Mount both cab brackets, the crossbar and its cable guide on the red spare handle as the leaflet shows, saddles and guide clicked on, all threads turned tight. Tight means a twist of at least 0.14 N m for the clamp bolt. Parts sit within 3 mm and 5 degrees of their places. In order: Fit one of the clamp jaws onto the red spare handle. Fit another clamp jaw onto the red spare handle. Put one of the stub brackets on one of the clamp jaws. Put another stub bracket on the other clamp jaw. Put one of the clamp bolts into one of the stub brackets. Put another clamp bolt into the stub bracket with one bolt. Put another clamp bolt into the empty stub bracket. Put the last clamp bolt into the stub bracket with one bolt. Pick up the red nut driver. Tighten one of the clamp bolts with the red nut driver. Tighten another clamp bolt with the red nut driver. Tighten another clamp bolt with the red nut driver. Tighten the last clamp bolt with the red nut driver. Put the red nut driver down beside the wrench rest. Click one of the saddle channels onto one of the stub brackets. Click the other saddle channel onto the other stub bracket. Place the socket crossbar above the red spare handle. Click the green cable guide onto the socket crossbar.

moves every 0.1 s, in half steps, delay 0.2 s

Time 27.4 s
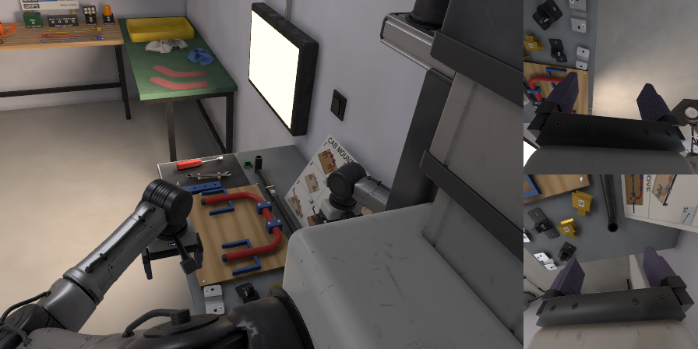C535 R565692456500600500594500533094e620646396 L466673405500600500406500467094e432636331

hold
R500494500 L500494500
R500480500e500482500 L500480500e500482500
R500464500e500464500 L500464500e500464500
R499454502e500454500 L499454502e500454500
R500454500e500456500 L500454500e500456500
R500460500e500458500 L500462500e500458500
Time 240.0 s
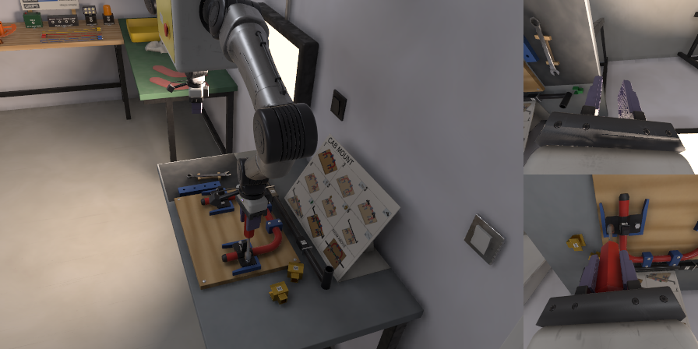C535 R507698469500600500429500571029e520592415 L448697633500600499491501600028e407604686

R500500500500388500500
R498500499500396500500
R500498500500434500500
R500498500
hold
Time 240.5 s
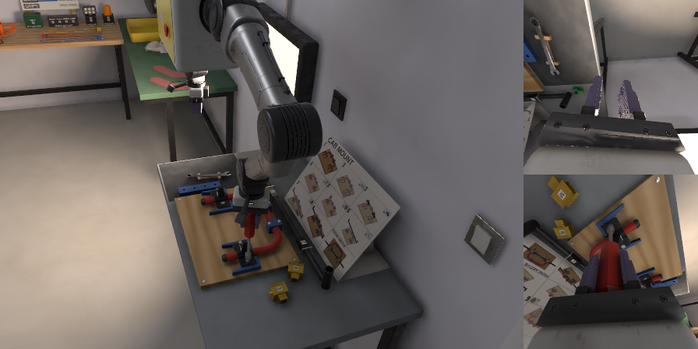C535 R507698469500600500400500490029e522592416 L448697633500600499491501600028e407604686

R500500500500500500500
hold
hold
R500512500
R500524500
R499518502
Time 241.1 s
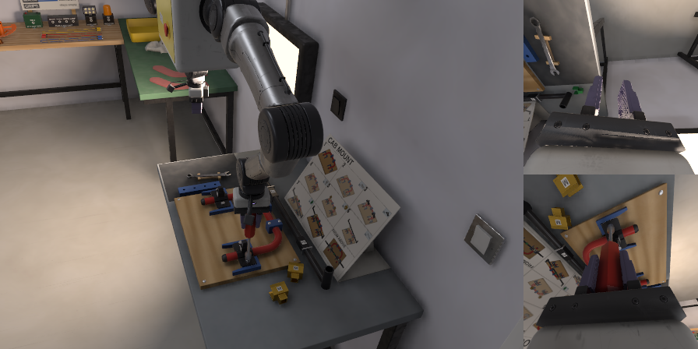C535 R507698469500600500401500486029e522593416 L448697633500600499491501600028e407604686

hold
hold
hold
R500500500500548500500
R501500498502594501500
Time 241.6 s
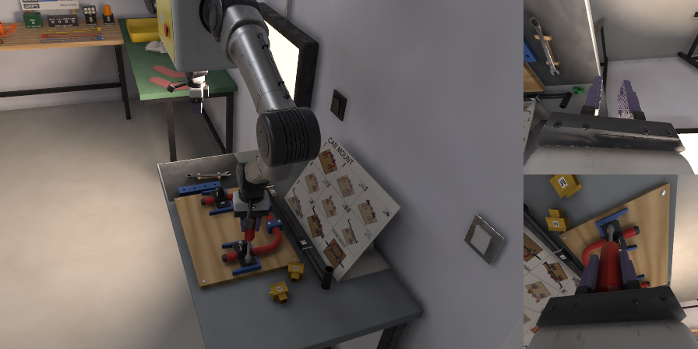C535 R507702469500600500401500486029e521595416 L448697633500600499491501600028e407604686

R501500498500612500500
R501500498500614500500
R500500500500616500500
R501500498500616500500
R500500500498616499500
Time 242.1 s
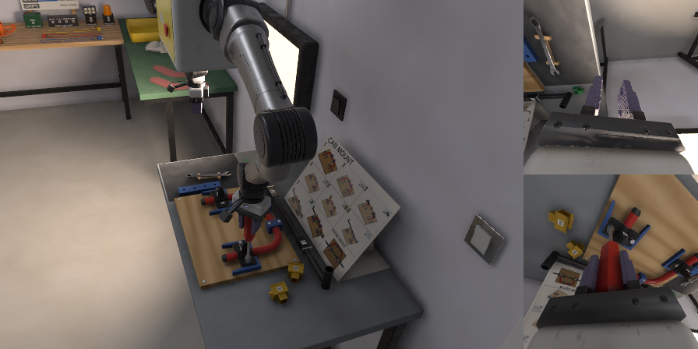C535 R507702469500600500426500567029e519595415 L448697633500600499491501600028e407604686

R500500500498614499500
R501498498498614499500
R499498497500614500500
R499500497500616500500
R498500499498616499500e478504496
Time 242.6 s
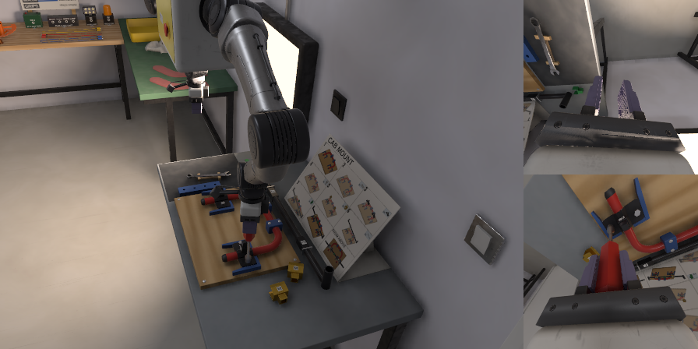C535 R507702469500600500534500594029e516595415 L448697633500600499491501600028e407604686

R500500500497616501500
R498500499499614502500
R501498498499614502500
R500498500500614500500
R500500500500614500500e465504496
